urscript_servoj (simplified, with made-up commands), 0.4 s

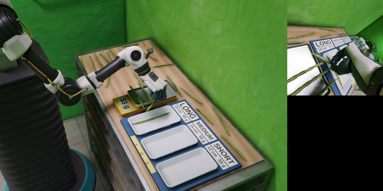R joints 23 13 90 -19 -92 54, 508 -403 99, 1 0 -100, 48 -88 0, 7, tips 15 35 125, 24 56 126, 7 57 126, -10 41 63, -21 40 57. Torso joints 428. Base. Camera -47 -1241 966, 38 66 -65, 86 -50 0
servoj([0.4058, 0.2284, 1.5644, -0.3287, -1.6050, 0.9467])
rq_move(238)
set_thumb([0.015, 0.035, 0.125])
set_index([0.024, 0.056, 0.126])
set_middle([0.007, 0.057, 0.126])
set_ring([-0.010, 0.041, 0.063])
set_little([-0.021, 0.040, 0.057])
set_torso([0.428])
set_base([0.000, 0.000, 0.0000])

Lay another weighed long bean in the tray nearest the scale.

servoj([0.4262, 0.2888, 1.4510, -0.3895, -1.7837, 1.3490])
rq_move(255)
set_thumb([0.015, 0.040, 0.124])
set_index([0.023, 0.053, 0.125])
set_middle([0.006, 0.056, 0.125])
set_base([0.000, 0.000, -0.0002])
